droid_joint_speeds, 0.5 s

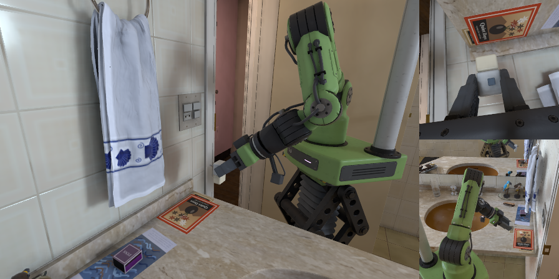R joints -34 54 22 117 69 6 82, 417 103 1024, 54 -55 -64, 71 70 0, 35. Torso joints 341. Camera 575 653 1276, -20 -94 -28, -98 20 1

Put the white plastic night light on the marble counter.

[-0.38, 0.49, -0.13, -0.49, -0.03, 0.11, 0.14, 1.00, -0.002]
